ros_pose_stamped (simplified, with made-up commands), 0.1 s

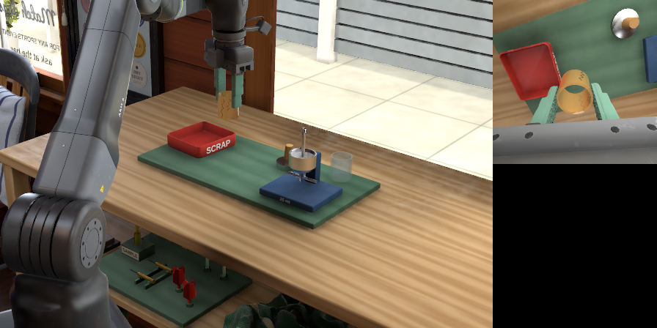R 561 421 156, 0 0 -100, 17 -98 0, 44. Base. Camera -195 -1047 754, 44 80 -41, 88 -47 1
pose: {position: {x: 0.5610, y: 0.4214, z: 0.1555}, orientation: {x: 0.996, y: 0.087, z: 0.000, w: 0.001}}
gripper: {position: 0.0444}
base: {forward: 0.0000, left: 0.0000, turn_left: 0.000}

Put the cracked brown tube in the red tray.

pose: {position: {x: 0.5508, y: 0.4663, z: 0.1294}, orientation: {x: 0.996, y: 0.087, z: 0.000, w: -0.001}}
gripper: {position: 0.0344}
